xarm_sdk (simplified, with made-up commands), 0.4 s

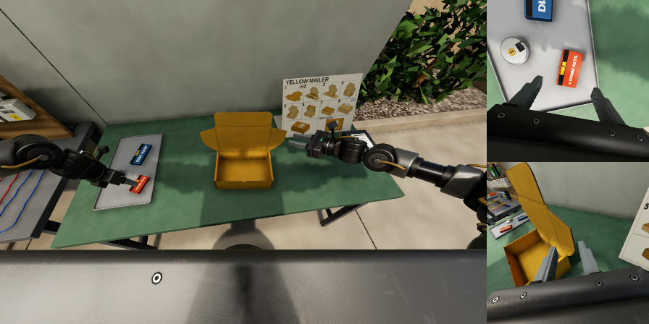R 576 -211 192, 53 79 -31, 83 -56 0, 36. L 434 494 94, 23 -6 -97, -27 -96 0, 85. Base. Head 0 56. Camera 121 0 699, 56 0 -83, 0 -100 0
right.set_servo_cartesian([575.5, -211.4, 192.0, 179.1, -71.8, 56.9])
right.set_gripper_position(278)
left.set_servo_cartesian([433.6, 494.5, 94.0, -180.0, -13.9, -15.6])
left.set_gripper_position(659)
base.move(0.0, 0.0, 0.0)
head.move(-0.1, 56.0)

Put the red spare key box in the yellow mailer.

right.set_servo_cartesian([575.5, -210.9, 191.8, 179.0, -71.8, 57.0])
left.set_servo_cartesian([443.3, 487.3, 62.2, -180.0, -13.9, -15.5])
left.set_gripper_position(620)
base.move(-0.1, 0.0, 0.0)
